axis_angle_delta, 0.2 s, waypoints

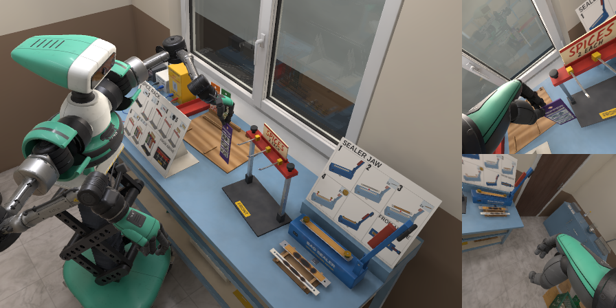R 436 -452 461, 0 -1 -100, 100 1 0, 38, tips 15 21 124, 23 73 126, 6 73 125, -10 40 66, -21 39 59. L 461 256 342, 5 -3 -100, -64 -77 -1, 0, tips 15 -41 125, 23 -52 126, 6 -54 125, -10 -43 56, -22 -41 51. Base. Camera 740 -1002 1317, -14 73 -66, 97 23 4

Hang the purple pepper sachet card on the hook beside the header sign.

right position: 0.0 0.0 0.0; rotation: 0.95 -0.24 0.22 0.1; thumb: 0.0 0.0 0.0; middle: 0.0 0.1 0.0; ring: 0.0 0.0 0.0; little: 0.1 0.0 -0.1
left position: 1.9 -5.9 0.6; rotation: -0.08 -0.36 -0.93 1.6; thumb: 0.2 -1.8 -0.7; index: -0.2 1.1 -0.4; middle: -0.1 0.7 -0.4; ring: 0.0 0.1 0.0; little: 0.0 0.0 0.0
base: 0.0 0.0 0.0
